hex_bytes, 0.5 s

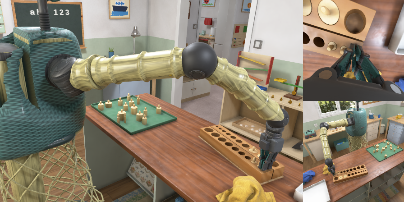R 528 644 933, -1 100 0, 42 0 -91, 5. Base. Camera 727, 1 36 93, 100 -3 0

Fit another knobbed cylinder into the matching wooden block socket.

8068007E97FB8097FCD17800800800
